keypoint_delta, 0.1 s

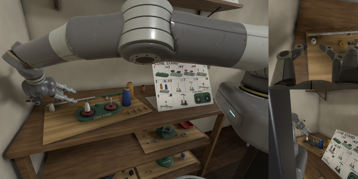R -402 308 551, -23 82 52, 91 0 41, 39, tips 0 -32 176, 30 121 160, 0 30 178, -30 121 160. Base. Camera 1170, 2 38 93, 100 -5 0

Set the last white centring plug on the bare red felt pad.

R498519512495500498504500502t500499500i500504496m500500500r500504496 B500500500
